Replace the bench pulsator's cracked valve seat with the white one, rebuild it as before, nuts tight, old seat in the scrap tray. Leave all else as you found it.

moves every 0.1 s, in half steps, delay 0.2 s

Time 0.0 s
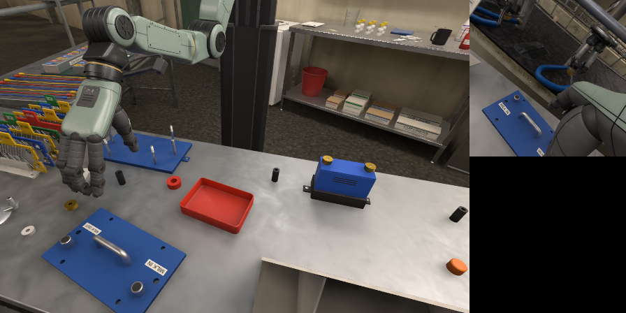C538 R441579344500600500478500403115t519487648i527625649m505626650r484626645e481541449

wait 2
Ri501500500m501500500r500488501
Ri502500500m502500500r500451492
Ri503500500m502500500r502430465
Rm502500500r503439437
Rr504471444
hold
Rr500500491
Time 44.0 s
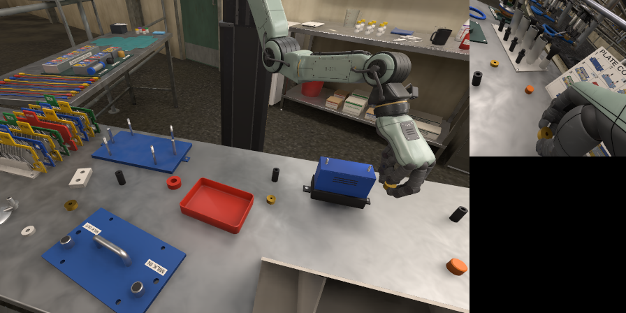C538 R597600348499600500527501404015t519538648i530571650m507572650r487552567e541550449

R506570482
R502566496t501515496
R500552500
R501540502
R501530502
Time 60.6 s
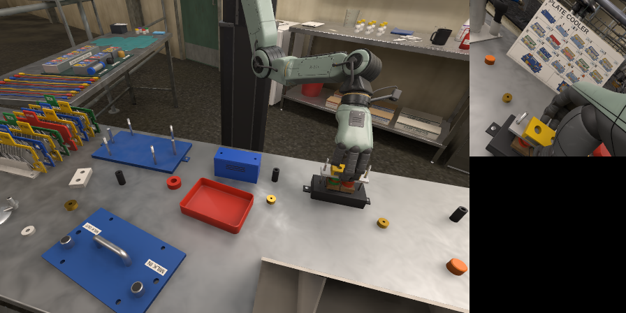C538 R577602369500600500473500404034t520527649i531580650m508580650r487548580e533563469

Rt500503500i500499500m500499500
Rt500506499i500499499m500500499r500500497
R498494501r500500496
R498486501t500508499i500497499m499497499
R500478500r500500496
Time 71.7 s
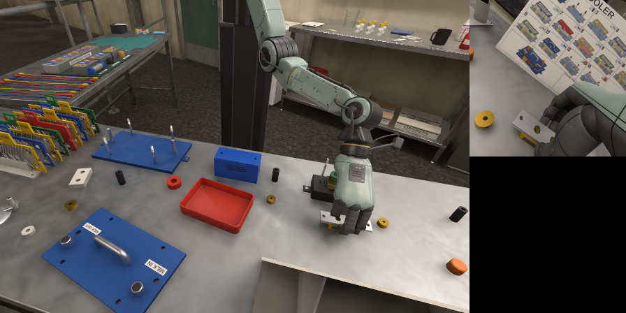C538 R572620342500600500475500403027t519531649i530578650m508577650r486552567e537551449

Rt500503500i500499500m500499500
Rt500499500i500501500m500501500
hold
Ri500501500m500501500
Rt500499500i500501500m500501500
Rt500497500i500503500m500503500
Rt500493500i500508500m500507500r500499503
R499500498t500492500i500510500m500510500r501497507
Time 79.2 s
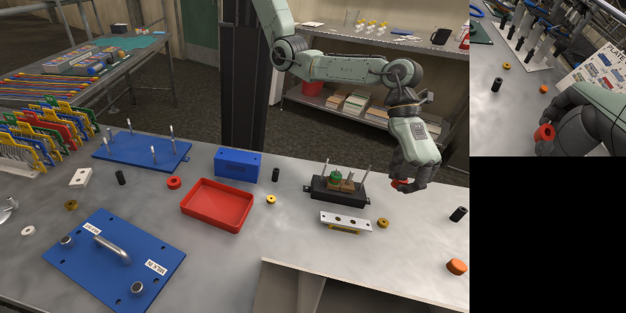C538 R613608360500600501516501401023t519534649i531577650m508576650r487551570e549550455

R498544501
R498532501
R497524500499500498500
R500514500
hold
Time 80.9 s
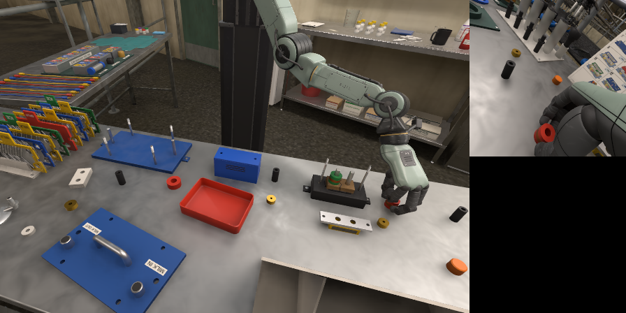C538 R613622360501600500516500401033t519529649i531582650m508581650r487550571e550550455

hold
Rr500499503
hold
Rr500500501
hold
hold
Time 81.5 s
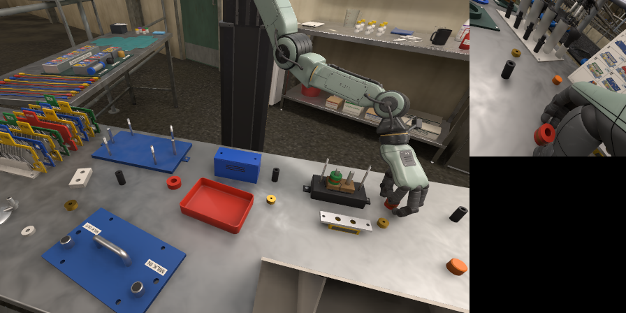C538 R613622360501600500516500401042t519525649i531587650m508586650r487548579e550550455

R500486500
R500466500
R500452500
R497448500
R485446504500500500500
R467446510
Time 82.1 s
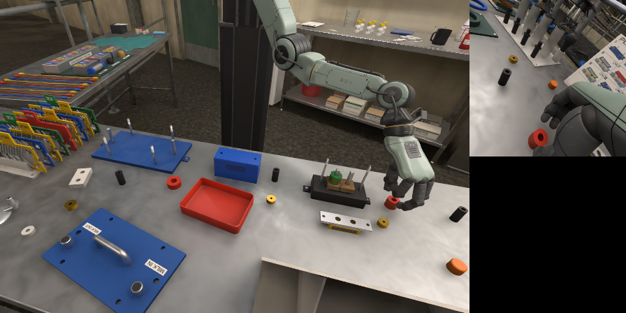C538 R613611360501600500516500401042t519525649i531587650m508586650r487548579e549551456

R442452518497502500500
R420460523496504501500
R407468529496506501500
R405472527494506500500
R417480523
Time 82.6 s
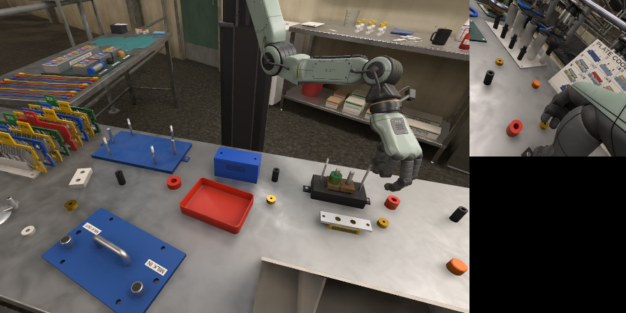C538 R596600365501600496514496401042t519525649i531587650m508587650r487548579e537560465

R436486520498502501500
R461492512
hold
hold
hold
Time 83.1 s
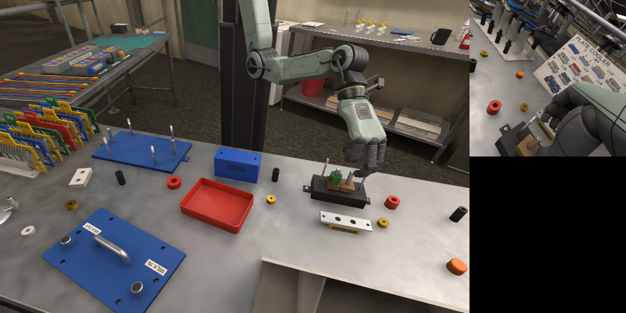C538 R582597369502600494512494401042t519525649i531587650m508587650r487548579e529565472

R500514500t501502500i499497500m500499500
R500528500t501505500i499494500m500496500
R498534501t500506500i500493500m500495500
R500530500t500506500i500493500m500495500
R500522500t500505500i500493500m500495500
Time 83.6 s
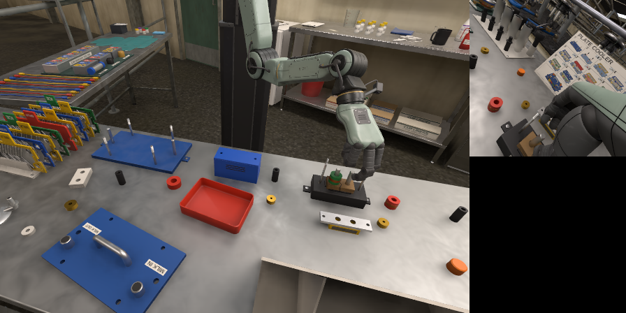C538 R582602369501600494512494401034t520529649i531582651m508583650r487548579e528566473

R500514500t500505500i500493500m500495500
Rt500505500i500493500m500495500
Rt500505500i500493500m500495500
Rt500505500i500493499m500495500
Rt500505500i500492499m500495500
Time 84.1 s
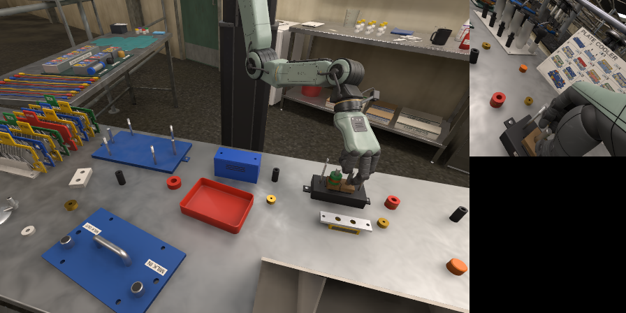C538 R582605369501600494512494401017t520537649i531571651m508576650r487548579e528566473

Rt500505500i500493500m500495500
Rt500505500i500495500m500495500
Rt500505500m500495500
Rt500506500m500494500
Rt500503499i499498499m500498499
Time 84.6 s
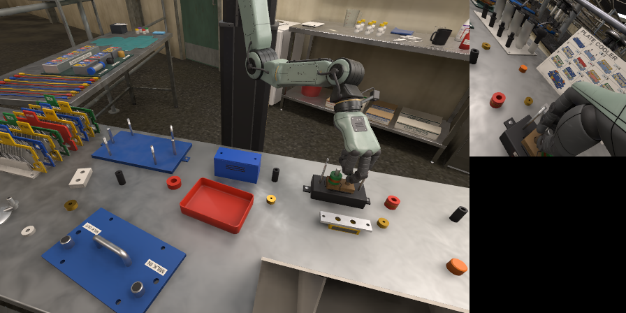C538 R582605369501600494512494401003t520543649i531562650m508569650r487548579e528566473

Rt500507497i499496498m500497497r500500498
Rt500508497i499495499r500500496
Rt500509497m500495498
R500492500r500500496
R500484500r500500497
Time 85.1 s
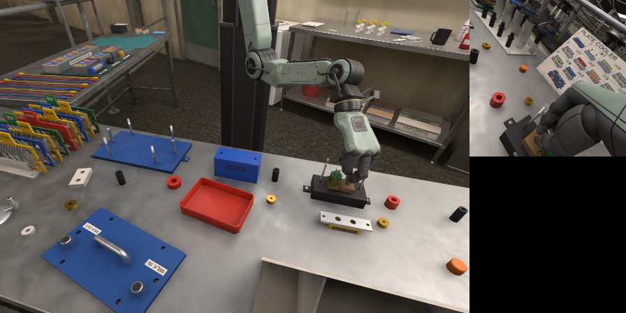C538 R582605369501600494512494401000t520546649i531560650m508569650r487548576e528566473

R500478500r500500497
R498476501r500501497
R500482500
Rr500501497
hold
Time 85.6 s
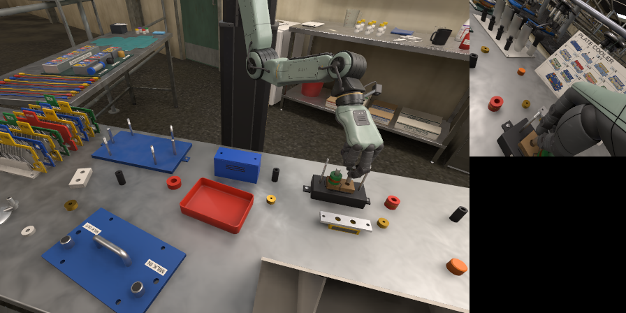C538 R582600369501600494512494401000t520546649i531559650m508568650r487549571e529565473

Rm499494497r500501497
hold
R498492501
R498482501r499501499
R500472500
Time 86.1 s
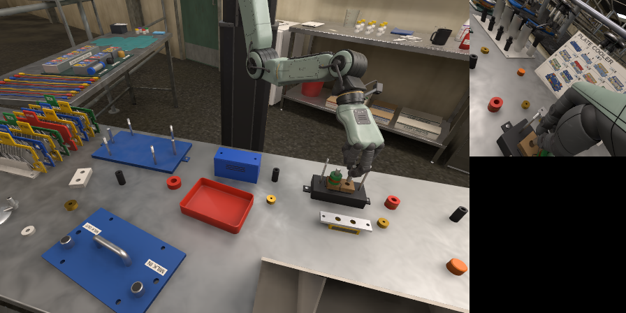C538 R582600369501600494512494401000t520546649i531559650m508568650r487550568e529565472

R502464499
R502452499
R507440499498500501500
R523434493
R541442489500498503500
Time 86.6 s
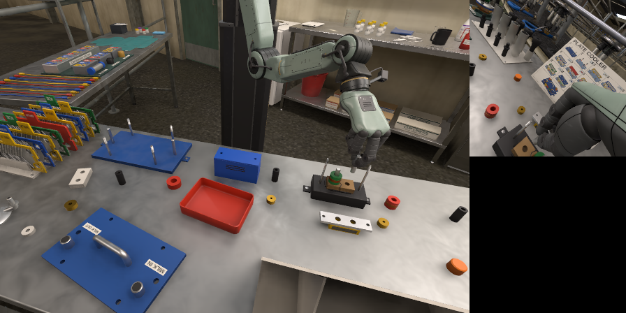C538 R583588369501600493512493401000t520546649i531559650m508568650r486551567e531564470

R554468486
R562502484498498501500
R570536480498496501500
R575560481497496503500
R578572481497496503500
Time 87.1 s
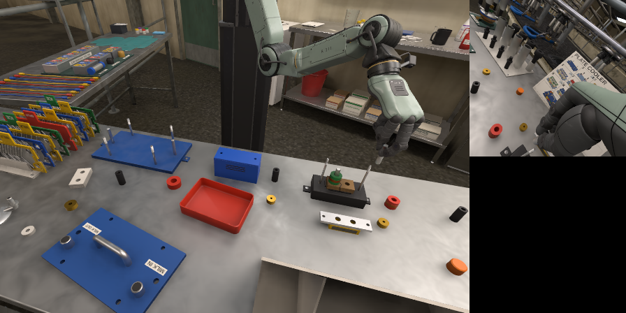C538 R600586364499600493514493401000t520546649i531559650m508568650r486551567e540558463

R573574481
R554570486497498500500
R530558493
R512534498
hold
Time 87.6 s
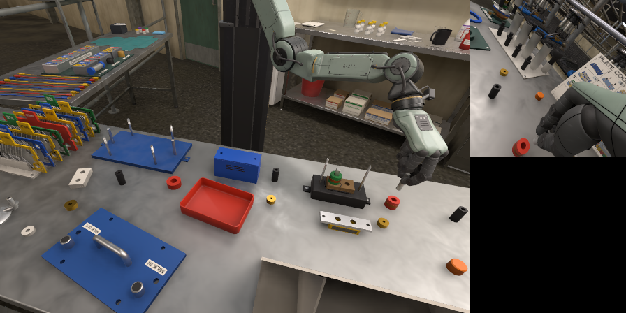C538 R614602361497600492516492402000t520546649i531559650m508568650r486551567e549553459

hold
hold
R500504503488500505500
R501506504478500508500
R501508507475498511500
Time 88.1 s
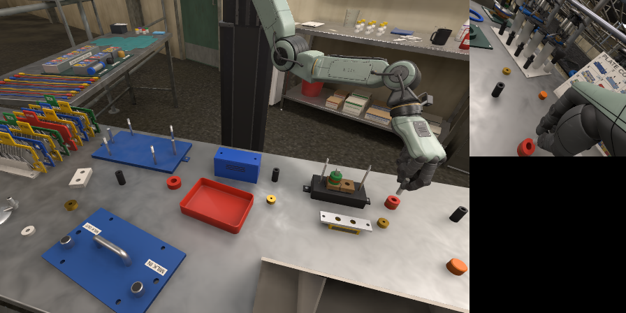C538 R614604361496599488516488402000t520546649i531559650m508568650r486551567e549553460

R501506504473498512500
R502508506473500512500
R504508505476500509500
R501514504487500506500
R498518501
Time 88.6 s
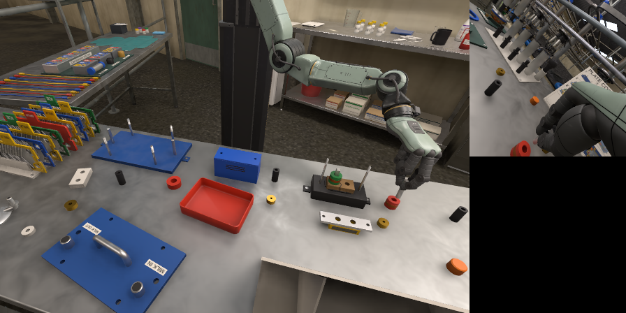C538 R614606361487593465519468407000t520546649i531559650m508568650r486551567e548557467

R500518500
R500516500
R500518500
R500518500
R498524501
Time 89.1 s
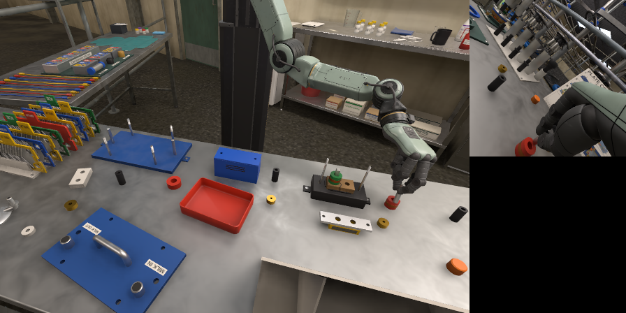C538 R614610361486592463519466408000t520546648i531559650m508568650r486551567e549557467

R497530500500500500500
R497522500
hold
hold
Ri499498499m500496499
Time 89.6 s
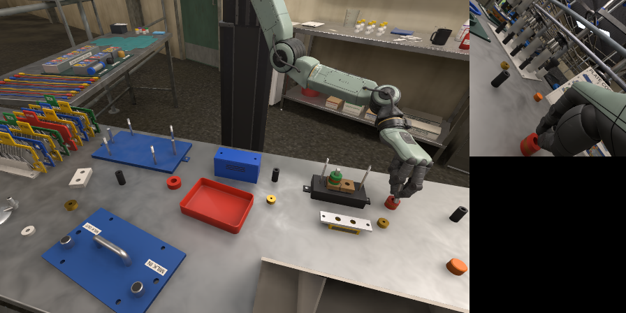C538 R614614361486592462519465408000t520547648i530558650m507567649r486551567e549557467

hold
R500496500
R500490500500500500500
R500488500494500505500
R500488500486500509500
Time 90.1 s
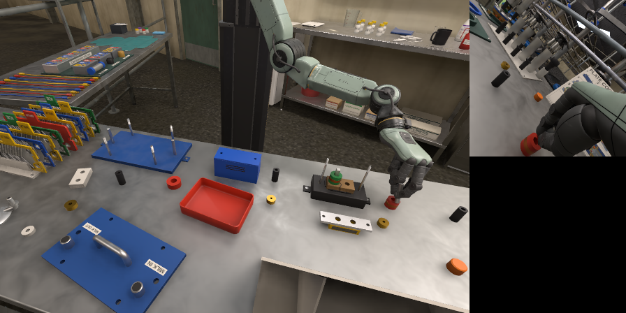C538 R614613361486592462519465408000t519547648i530558649m507568650r486551567e549557467

R501490502483500511500
R501492502483500511500
R500490500485500510500
R500488500486500509500
R500490500491500505500
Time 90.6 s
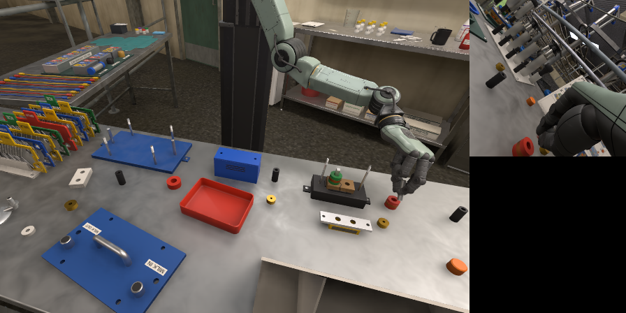C538 R614610361478584450523455414000t519547648i530558649m507568650r486551567e551557469

hold
hold
hold
R500500500509500498500
R499498498516502497500
R497496497523502493500
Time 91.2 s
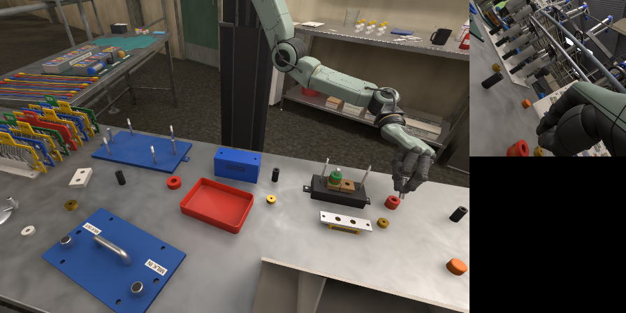C538 R614609361476583449524454414000t519547648i530558649m507568650r486551567e551557469

R497498497529502491500
R500500497532502491500
R500502497535502492500
R500502497535502492500
R499502496532502491500
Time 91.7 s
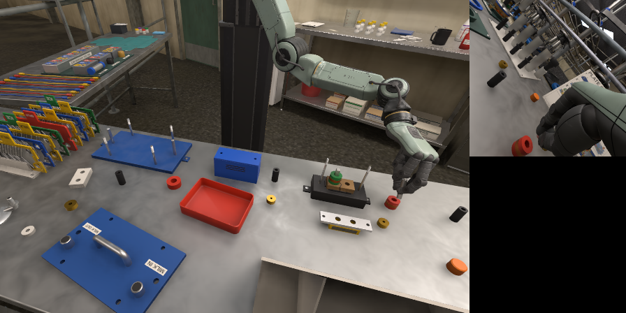C538 R614610361481594470520474406000t519547648i530558649m507568650r486551567e552554463

R497504497528502492500
R497506497525502495500
R500504497519502495500
R499504498512502495500
R500502500
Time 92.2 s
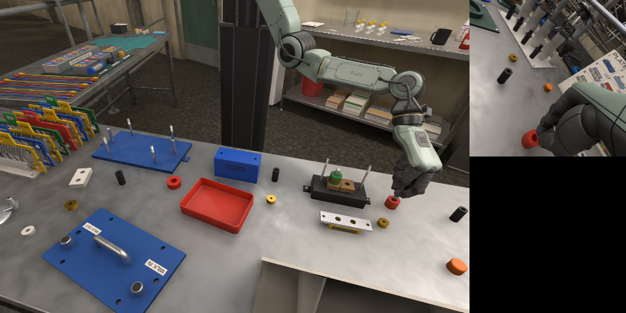C538 R614611361487599497517500402000t519547648i530558649m507568650r486551567e554548455

hold
hold
hold
R498502501
R498504501
R500506500
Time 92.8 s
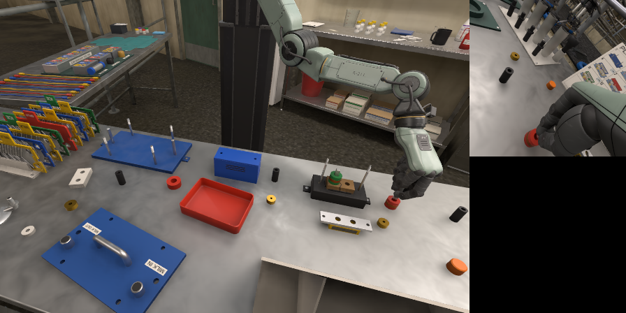C538 R614612361488599501517503401000t519547648i530558649m507568650r486551567e554547454

R500508500
R500508500
R500510500
R500510500
R498510501
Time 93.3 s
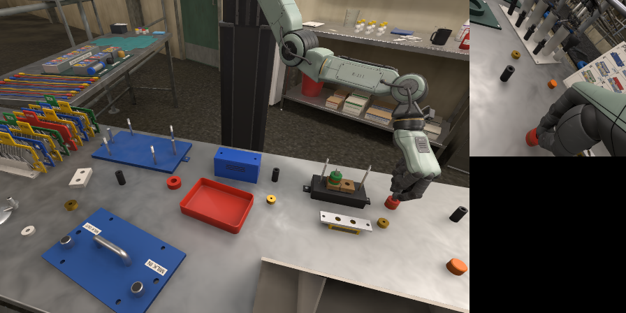C538 R614614361488599501517503401000t519547648i530558649m507568650r486551567e554547454

R500510500
R500508500
hold
R500500500
hold
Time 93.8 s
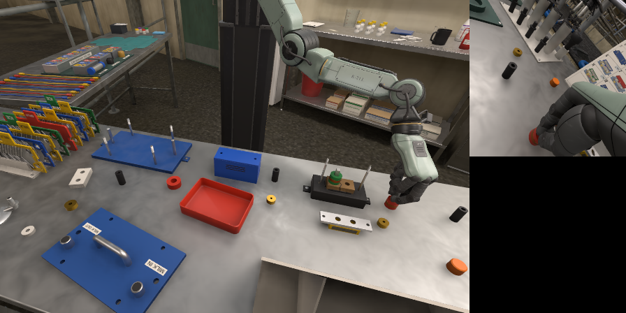C538 R614617361488599501517503401000t519547648i530558649m507568650r486551567e554547454

hold
Rt501503499i500499500m500497499
Rt500499500i500499500m500499500
R498498501i500501500m500501500
hold
Rt500499500i500503500m500501500
Ri501506501m500501500
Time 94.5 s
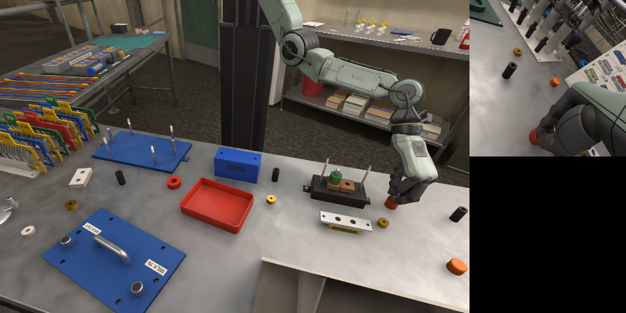C538 R614616362488599500517502401000t519545648i530557649m507570651r486551567e554547454

Rt501496500i501511501m500505499r500500501
Rt501493500i502520500m500508499r500498506
Rt501489500i502528497m501511498r501499506
R500500500t500487500i500533497m501513498r501499506
Rt500487500i499520499m501512499r501499506
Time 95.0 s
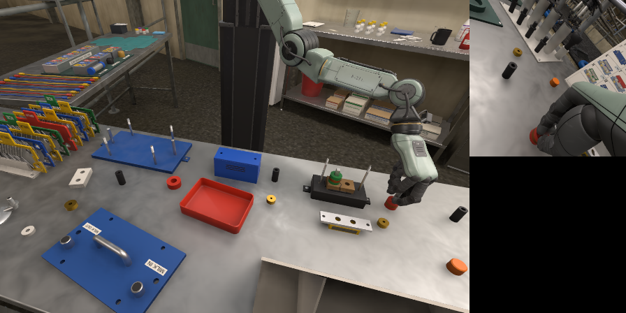C538 R614616362488599500517502401019t519538648i531574649m507579650r486550572e554547454

Rt500488500i499507502m500509500r500499506
Rt500491500m500505501r500499504
Ri500497502m500501501
Rr500500501
hold
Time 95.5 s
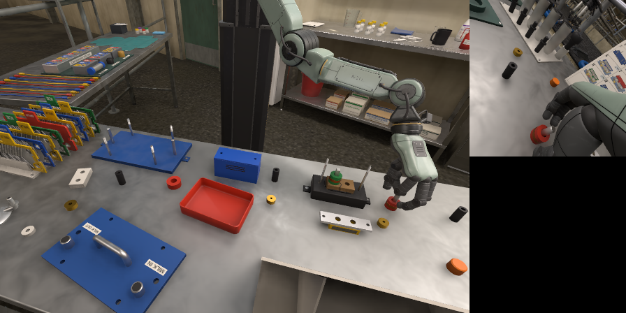C538 R614616362488599500517502401051t519522648i530592650m508592650r487549579e554547454

Rm500499500
R500498500
hold
hold
hold
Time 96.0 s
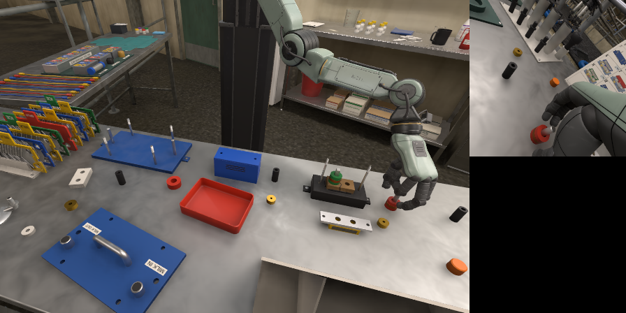C538 R614616362488599500517502401051t519521648i530591650m508591650r487549580e554547454

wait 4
R500496500
R500480500
R496464501
R483454504502496499500
R468452509502492499500
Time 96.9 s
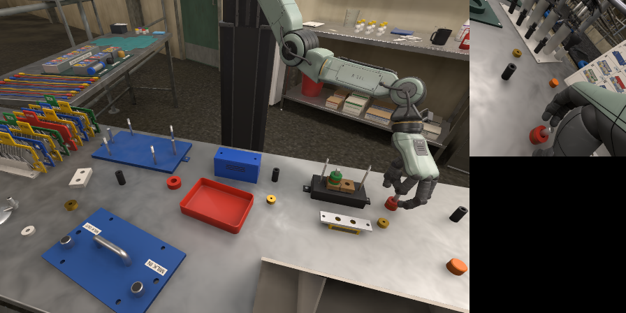C538 R614612362488599500517502401051t519521648i530591650m508591650r487549580e553548454

R445462512502486496500
R429474518502482493500
R417484520502480493500
R410490521502478493500
R404496523502478493500
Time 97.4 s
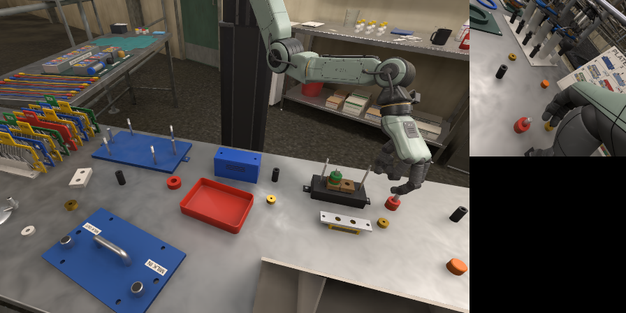C538 R601603365492600500528502404051t519521648i530591650m508591650r487549580e539558462

R403498524502478493500
R415500520502480493500
R433500514500484494500
R460500508500490497500
R485500504
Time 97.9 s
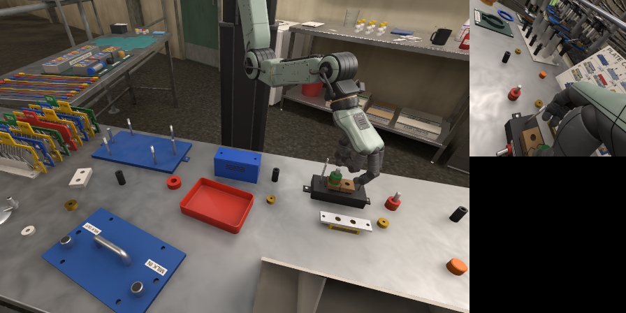C538 R575602371500600499548500412051t519521648i530591650m508591650r487549580e523566471

hold
hold
R499502498m500499500
R499514498t500503500i500496500m500496500
R499526498t500505500i500495500m500495500
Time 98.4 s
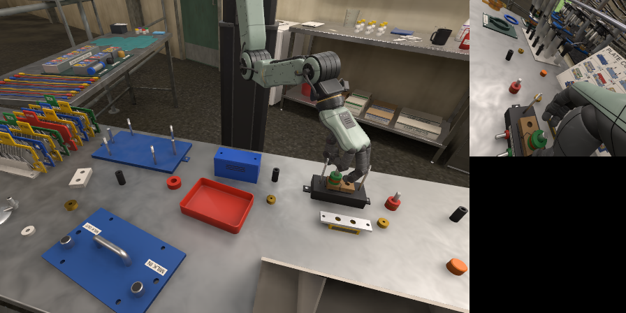C538 R573602371500600500550500413051t519521648i530591650m508591650r487549580e522566472

R498530501m500495500
R498526501t500504500i500495500m500495500
R500520500t500503500i500495500m500495500
R500512500500502500500t500503500i500495500m500495500
Rt500504500i500495500m500495500
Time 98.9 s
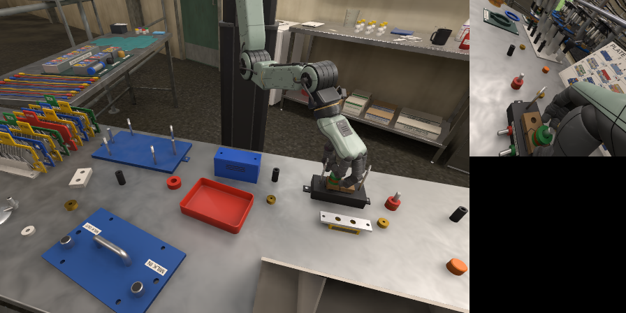C538 R573608371500600500550500413039t519526648i530585650m508584650r487549580e521567473

Rt500504500i500495500m500495500
Rt500504500i500495500m500495500
Rt500504500i500495500m500494500
Rt500504500i500495500m500494500
Rt500499500i500497500m500500499
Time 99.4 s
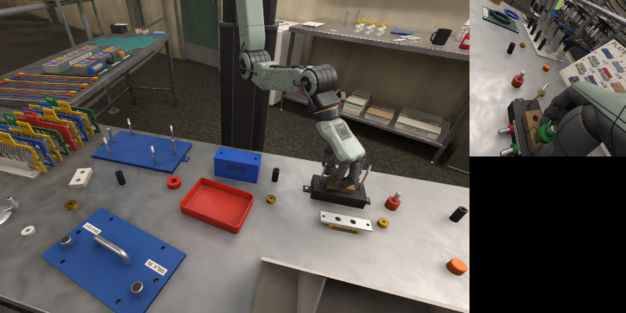C538 R573609371500600500549500413026t520531649i530577650m508577650r487549580e521567473

R500500500t500504499i500499499m500498498r500500499
Rt500508498i500498499m500497498r500500496
R500494500t501507499i500499499m500497499
R500486500t501505499r500500496
R500476500i500498499r500500497
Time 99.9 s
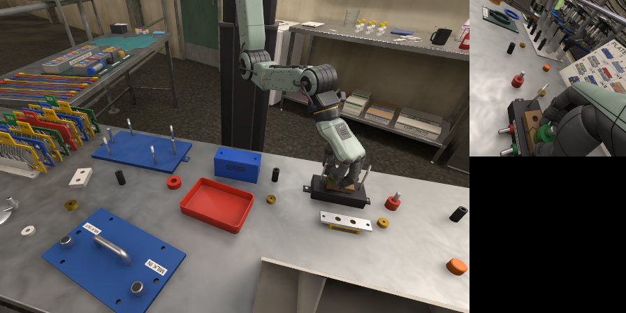C538 R573609371500600500549500413024t519532648i531575650m508575650r487549577e522567473

R500472500r500501497
R500482500t500505499r500501497
R500494500t500506499i499497500m500497499
Rm500496499r500501498
Rr500501498
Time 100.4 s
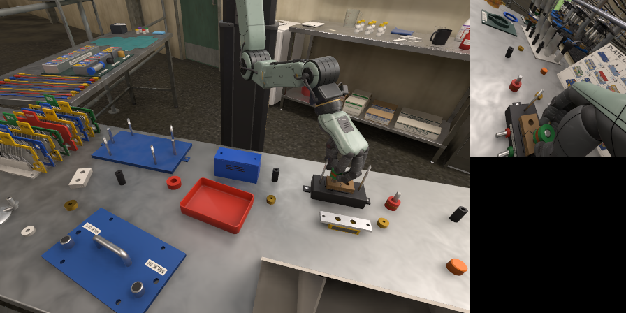C538 R573604371500600500549500413024t520532648i531575650m508575650r487550572e522567472

R500498500t501506499
R500492500
R500484500
R500474500
R500466500
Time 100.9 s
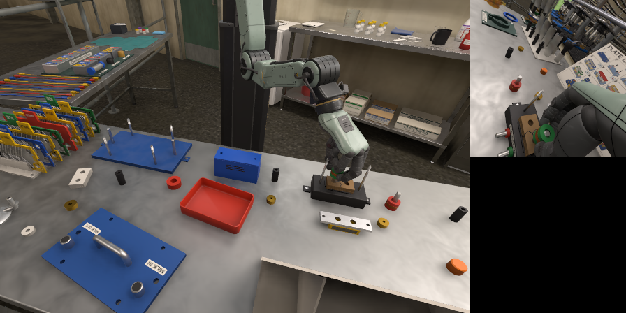C538 R573603371500600500549500413023t520532649i531575650m508574650r487551570e522566472

R500456500
R500448500
R496444498
R490450495
R473472486
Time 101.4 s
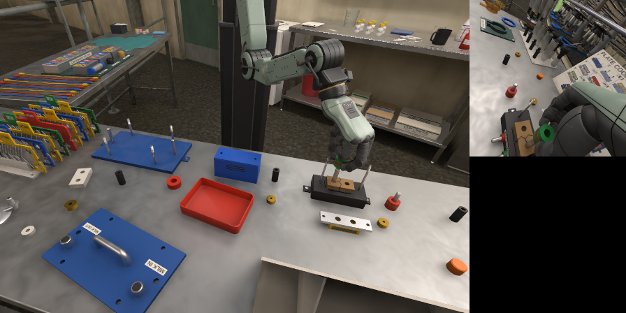C538 R573592371500600500549500413023t520532649i531575650m508574650r487551570e523565469

R452500477
R432528469
R421548462498498501500
R418558462
R422562464498500501500
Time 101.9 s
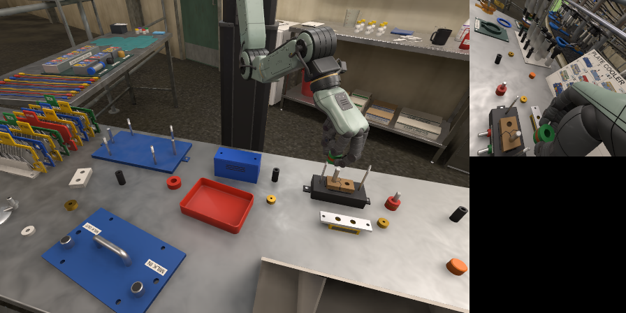C538 R559593364499600500550500413023t520532649i531575650m508574650r487551570e519565466

R432566469
R445570475
R470570486
R490566495
R500554500
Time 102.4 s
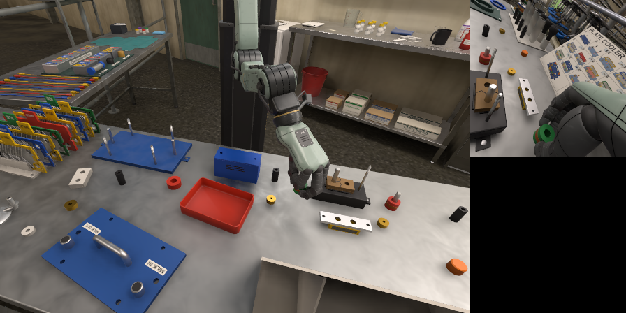C538 R543609356499600500550500413023t520532649i531575650m508574650r487551570e513565465

R501540502
R501528502
R501522502498500501500
R500510500
hold
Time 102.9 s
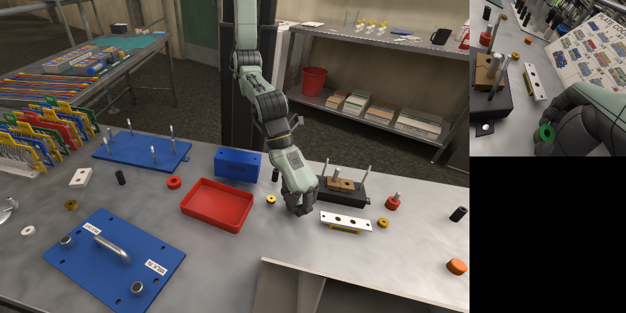C538 R542622356499600499550500413023t520532649i531575650m508574650r487551570e513565466

hold
Ri499497499m500498500r500500499
Rt500505499i500497499
Rt500502500i500499500m500499500
Rt500499500i500501500m500500499r500500501
Rm500501499r500500501
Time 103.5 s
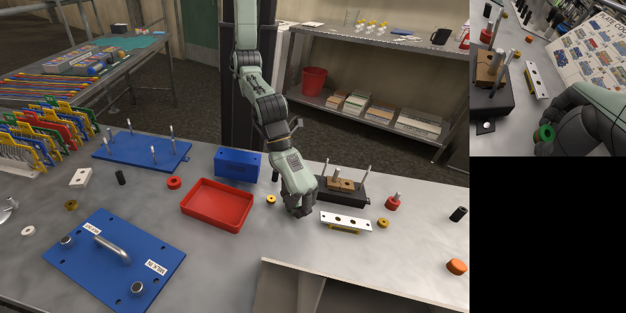C538 R542622356498600499550500413023t520532649i531575650m509575650r487551569e513565466

Rt500499500i500501500
Rt500499500i500502500m500502500
Rt500497500i500504500m500503500
Rt500494500i500508500m500508500r500499503
Rt500493500i500509500m500510500r500498506
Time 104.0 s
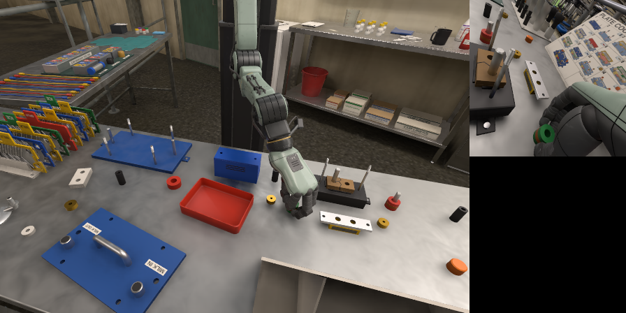C538 R542622356498600499550500413027t520530649i531577650m509576650r487551570e513565466

Rt500496500r500499506
Rt500499500r500499506
Rt500501500
hold
Rt500501500r500500501
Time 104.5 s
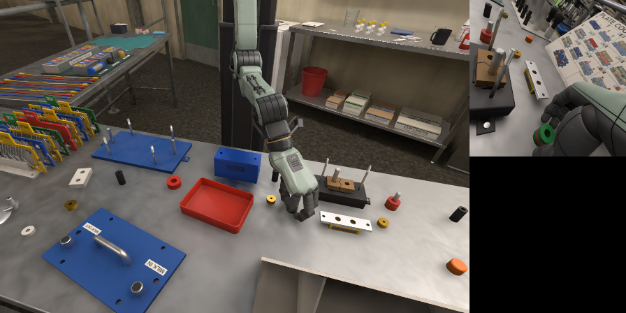C538 R542622356498600499550500413043t519524649i531587650m509587650r487549578e513565466

R500498500
R500482500
R500464500
R500452500
R503448503
R515440508499500498500
